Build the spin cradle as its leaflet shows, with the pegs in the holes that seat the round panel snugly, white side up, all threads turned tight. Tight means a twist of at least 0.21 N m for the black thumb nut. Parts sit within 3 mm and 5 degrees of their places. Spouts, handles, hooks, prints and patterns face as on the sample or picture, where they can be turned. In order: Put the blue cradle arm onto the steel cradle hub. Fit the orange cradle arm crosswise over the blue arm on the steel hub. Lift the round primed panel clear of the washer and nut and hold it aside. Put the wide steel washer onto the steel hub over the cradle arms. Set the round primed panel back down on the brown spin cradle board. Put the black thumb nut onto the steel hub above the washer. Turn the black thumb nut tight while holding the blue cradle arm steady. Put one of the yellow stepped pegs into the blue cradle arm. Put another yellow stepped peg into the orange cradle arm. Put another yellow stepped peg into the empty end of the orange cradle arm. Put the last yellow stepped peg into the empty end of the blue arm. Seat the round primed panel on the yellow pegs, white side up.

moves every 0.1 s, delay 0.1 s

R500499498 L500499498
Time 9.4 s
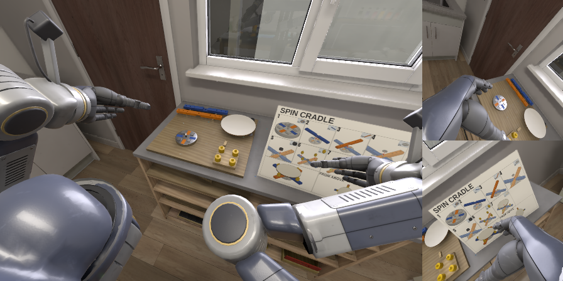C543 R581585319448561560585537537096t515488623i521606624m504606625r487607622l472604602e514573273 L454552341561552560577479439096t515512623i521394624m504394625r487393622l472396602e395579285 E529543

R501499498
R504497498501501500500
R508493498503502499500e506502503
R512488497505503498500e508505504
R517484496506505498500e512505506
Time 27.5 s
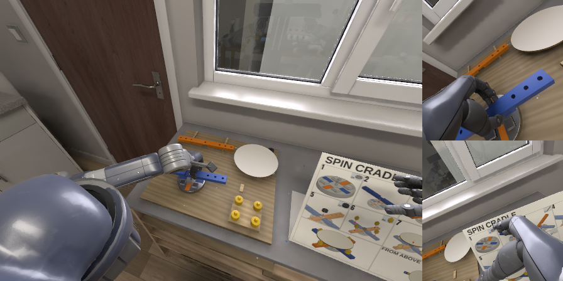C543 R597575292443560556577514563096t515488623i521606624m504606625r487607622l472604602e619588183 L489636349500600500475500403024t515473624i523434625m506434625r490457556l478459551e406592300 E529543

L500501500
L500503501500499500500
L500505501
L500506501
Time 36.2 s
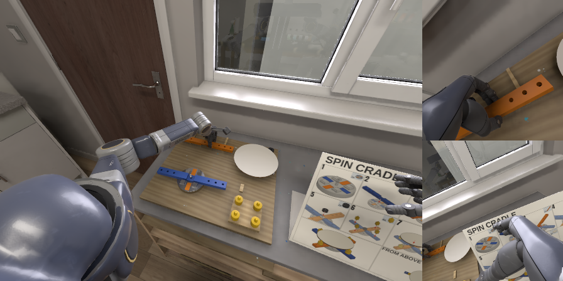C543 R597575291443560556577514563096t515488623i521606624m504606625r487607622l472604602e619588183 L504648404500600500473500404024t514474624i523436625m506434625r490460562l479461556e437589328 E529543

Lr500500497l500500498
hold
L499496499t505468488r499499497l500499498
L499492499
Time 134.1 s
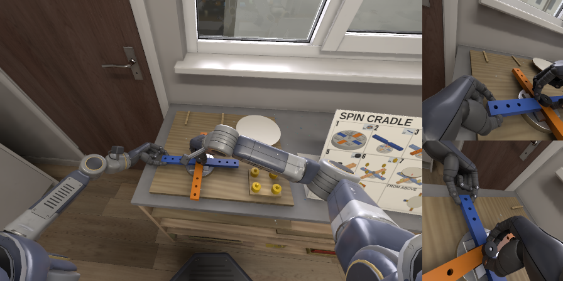C550 R493632339500600500445500583024t516526624i524565625m506566625r490540564l479539558e582598298 L458637342580560497497500400013t516473624i516434625m506455563r490457556l478458551e389600244 E500550

Rr500500497
Rt503529490i497485495r500500497l500500497
Rr500500497
hold
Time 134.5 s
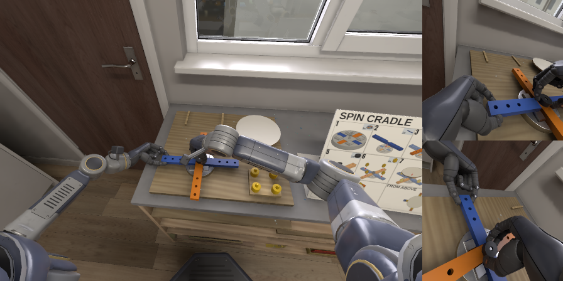C550 R493632339500600500445500583023t515527624i525565625m506566625r490540561l479539555e582598298 L458637342580560497497500400013t516473624i516434625m506455563r490457556l478458551e389600244 E500550

R501499499500507500500r500501497l500501498
R501499499500522500500
R501499499500533500500
R501499499500537500500r499501499l500501499e469503508
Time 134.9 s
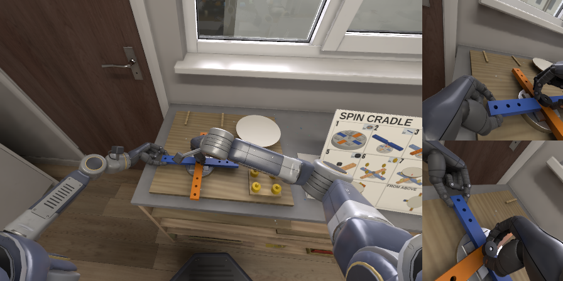C550 R493632339500600500464500593023t514527624i524565625m506566625r490540558l479540553e579600299 L458637342580560497497500400013t516473624i516434625m506455563r490457556l478458551e389600244 E500550

R500499499500536499500
R500499499500533499500
R501499499500529500500t505529490m499486494r500501499l500501499
R501499499501524500500
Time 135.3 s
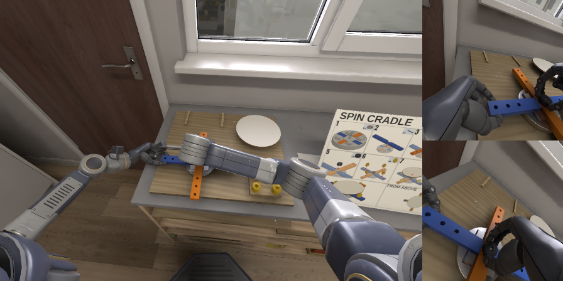C550 R493632339500600500516500599023t514527624i524565625m506566625r490541557l478541552e565601301 L458637342580560497497500400013t516473624i516434625m506455563r490457556l478458551e389600244 E500550

R501499499501516500500
R501499499500507500500
hold
hold
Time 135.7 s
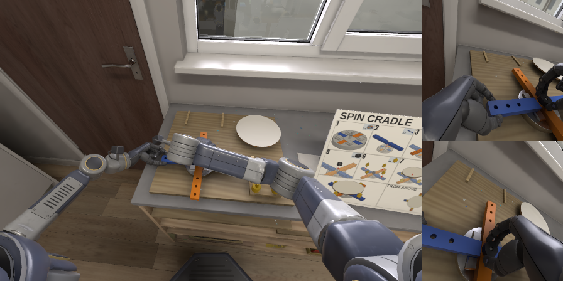C550 R493632339500600500535500594023t514527624i524565625m506566625r490542556l478542551e558601302 L458637342580560497497500400013t516473624i516434625m506455563r490457556l478458551e389600244 E500550

R501499499500484500500e516497501
R501499499500469500500t504522493i498488496m500490496r500501500
R501499499500466500500t501508498i499496499m500496499
R501499499500469500500t499499500i500501500m500501500r500499500e530498495
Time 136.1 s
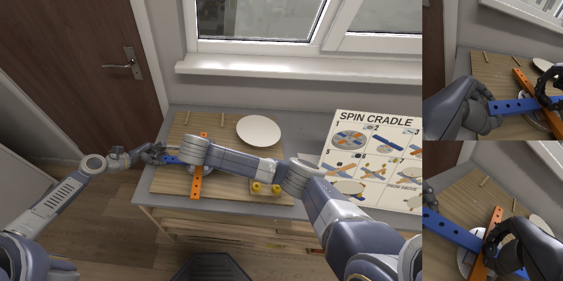C550 R493632339500600500506500600024t515527624i525565625m506566625r490542556l478542551e565601301 L458637342580560497497500400013t516473624i516434625m506455563r490457556l478458551e389600244 E500550

R501499499500474500500t499498500i500502500m500502500r500499500
R501500498500479500500t499497500i500503500m500503500
R501500498500481501500t499497500i500504500m500504500
R501499499500482501500t500496500i500506500m500506500r500500503l500498504e516496498
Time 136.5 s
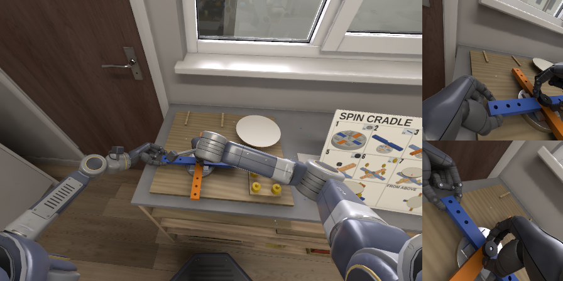C550 R492633339500600500466500594031t515523624i525569626m506569625r490541556l478542551e577601299 L458637342580560497497500400013t516473624i516434625m506455563r490457556l478458551e389600244 E500550

R501499499500482500500i499504500m501503500r500499503l500499503
R501499500500483500500t500499500i499501500r500499507l501498506
R501499500500490501500l501500503
Rl500500503
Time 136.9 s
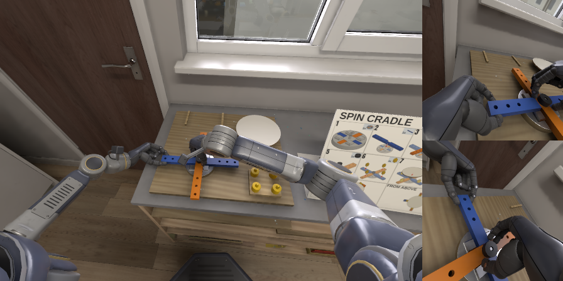C550 R492632340500600500446500584037t515521624i524573626m506573625r490540562l478540556e581599298 L458637342580560497497500400013t516473624i516434625m506455563r490457556l478458551e389600244 E500550

R501500499500500500500r500500502l500500502
Rr500500502
Rt500505500i500495500m500496500r500500502l501499502
Rt500511500i500494500m500489500
R501499500t500507500i500494500
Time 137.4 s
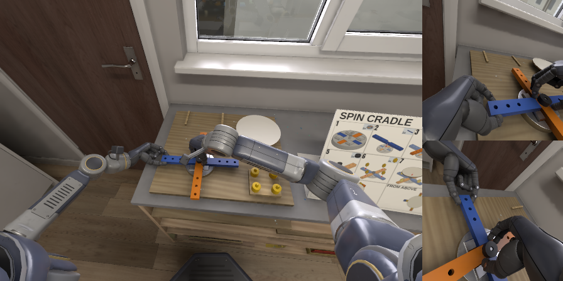C550 R492632339500600500445500584035t515522624i524571626m506572625r490540565l478539559e582599298 L458637342580560497497500400013t516473624i516434625m506455563r490457556l478458551e389600244 E500550

Rt501500500i500494500m500498500
Rt501507498i500496499m500497498
Rt502520494i499492497m499492496r500500498l500500498
R502500499500502500500t502528491i498489496m499488495r500500497 Lt502480494
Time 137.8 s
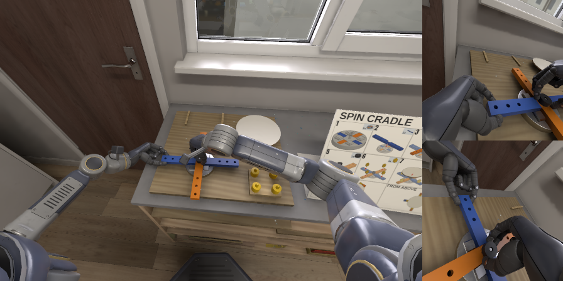C550 R492632340500600500445500584026t515525625i524565626m507567625r490540566l479539560e582598298 L458637342580560497497500400013t516473624i516434625m506455563r490457556l478458551e389600244 E500550

R501499499500515500500t502523493i498491497m499491496l501500497
R501499499500530500500i498490497m500490496r500500497l501501497
R501499499500536500500r500500497e471503507
R501499499500537500500l500500498
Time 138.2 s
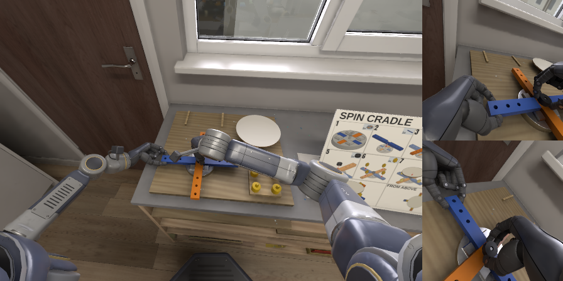C550 R493632340500600500479500598024t515527624i524566625m506566625r490540562l479540556e574601300 L458637342580560497497500400013t516473624i516434625m506455563r490457556l478458551e389600244 E500550

R501499499501535500500r500500497l500500498
R501499499501531500500e469499506
R501499499500525500500t501521493r500501497l500501498
R501499499500519500500
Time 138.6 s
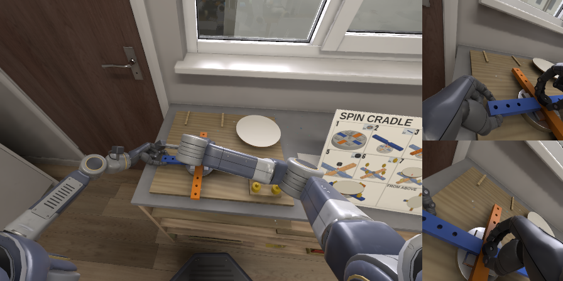C550 R493632340500600500522500598024t515527624i524566625m506566625r490540559l479540554e564601301 L458637342580560497497500400013t516473624i516434625m506455563r490457556l478458551e389600244 E500550

R501499499500511500500
Rr499501498l500501498
hold
hold
Rr500502499
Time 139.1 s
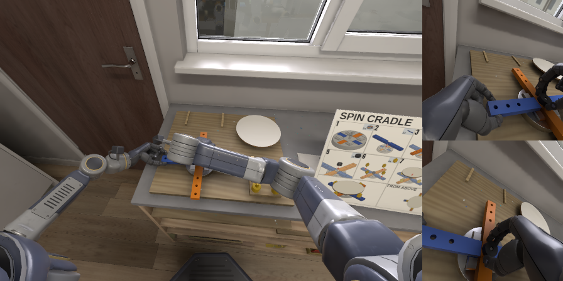C550 R493633340500600500535500594024t514527624i524566625m506566625r490542556l478541551e558601302 L458637342580560497497500400013t516473624i516434625m506455563r490457556l478458551e389600244 E500550

R501499499500497500500
R501499499500484500500
R501499499500471500500t501516496i499492498m500492498e528498498
R501499499500467500500t500506499i500497499m500497499r500499500
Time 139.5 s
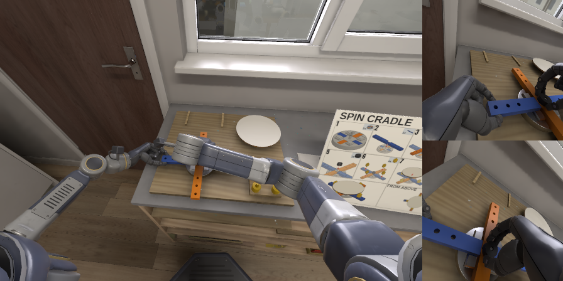C550 R493633340500600500519500598024t515527624i524566625m506566625r490543556l478541551e561601302 L458637342580560497497500400013t516473624i516434625m506455563r490457556l478458551e389600244 E500550

R501499499500469500500t500499500i500501500m500501500
R501499499500474500500t500498500i500502500m500502500
R501499499500479500500t500497500i500503500m500503500e520497497
R501499499500481501500t500496500i500504500m500504500
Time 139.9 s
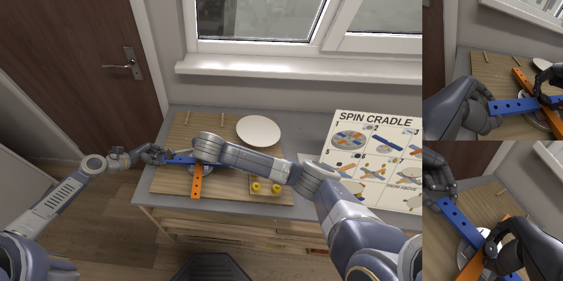C550 R493633340501600500476500597028t515525624i524568625m506568625r490542556l478541551e573601300 L458637342580560497497500400013t516473624i516434625m506455563r490457556l478458551e389600244 E500550

R501499499500482501500i500504500m500504500r500498503l500499501
R501499499500482500500r500498506l500498505
R501499499500483500500m500501500r500499505
R501500499500490500500r500500503
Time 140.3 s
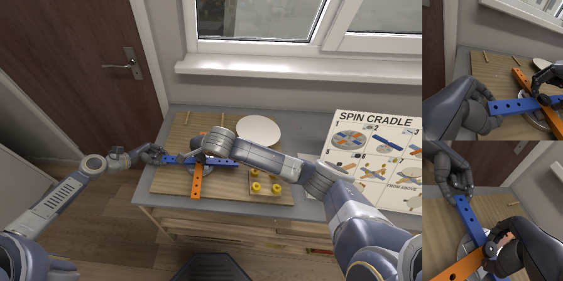C550 R493632340500600500447500585036t515521624i524572625m506573626r490540561l478539555e581599298 L458637342580560497497500400013t516473624i516434625m506455563r490457556l478458551e389600244 E500550

Rr500500502l501500504
Rr500500502l501500504
Rr500500502
Rt500505500i500496500m500495500r500500504
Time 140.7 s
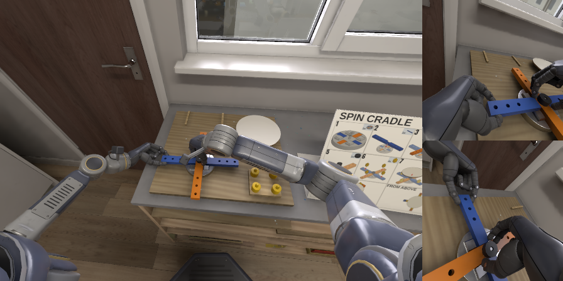C550 R493632340500600500445500584036t515521624i524572625m506573626r490540563l479539558e582599298 L458637342580560497497500400013t516473624i516434625m506455563r490457556l478458551e389600244 E500550

R501499500t500511500i500495500m500489500r500500503
Rt500505500i500495500m500495500
R501499500t500499500i500495500m500497500
Rt500499499i500494500m500500499e502497502
